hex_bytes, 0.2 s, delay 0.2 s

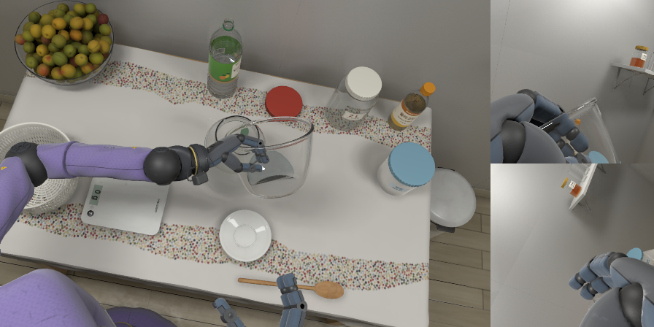R 78 626 58, -32 -8 94, 89 31 33, 83, tips 17 -11 104, 26 92 107, 7 92 107. L 119 900 353, 83 49 -27, -42 23 -88, 6, tips 21 -33 104, 26 -54 107, 7 -54 107. Camera 2046, 10 93 36, 99 -10 0

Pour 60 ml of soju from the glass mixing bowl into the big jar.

8008008008008008000008008008008008008008008008008057F17BA82B810751FFF7F18007FC800800800800800800
